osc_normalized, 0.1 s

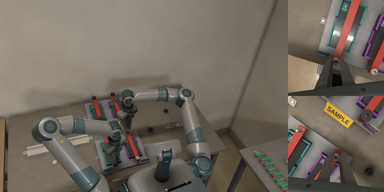R 566 -36 81, 0 0 -100, 37 -93 0, 20. L 362 117 82, 0 0 -100, 37 -93 0, 21. Base. Camera -544 415 1379, 68 -34 -65, -41 -91 5

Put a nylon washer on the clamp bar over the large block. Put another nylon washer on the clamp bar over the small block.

[0.000, 0.001, -0.014, 0.000, 0.000, 0.000, 1.00, 0.001, 0.000, -0.015, 0.000, 0.000, 0.000, 1.00, 0.000, 0.000, 0.000]
